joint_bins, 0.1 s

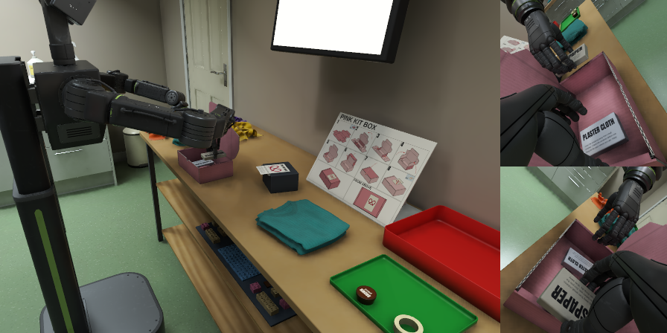R joints 74 37 -87 92 100 -53 -40, 506 -55 874, 0 0 -100, 6 100 0, 45, tips 13 9 105, 17 67 106, 3 67 105, -10 67 102, -23 63 92. L joints 73 53 -89 104 95 -45 -32, 489 131 870, 2 -2 -100, -28 96 -2, 63, tips 13 -1 105, 18 -77 106, 3 -77 105, -11 -78 102, -23 -81 89. Torso joints 704. Base. Camera -21 -1251 1379, 46 79 -40, 86 -51 0

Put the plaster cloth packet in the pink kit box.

129 121 126 123 127 130 130 96 128 128 128 128 128 128 128 128 128 128 128 128 128 128 128 128 140 127 139 117 133 145 198 128 128 128 128 128 128 128 128 128 128 128 128 128 128 128 128 128 128 128
